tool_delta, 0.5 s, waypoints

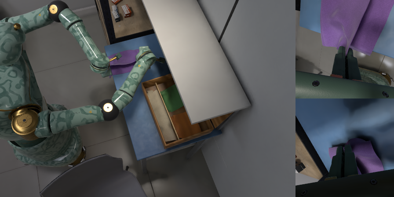R -23 1105 715, -7 83 56, 9 56 -82, 2. L -211 1105 659, 0 89 46, 27 44 -85, 2. Base. Camera 1144, 0 92 40, 100 0 0

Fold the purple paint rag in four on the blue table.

R502518503497500499499 L500519503505500500499 B500500500
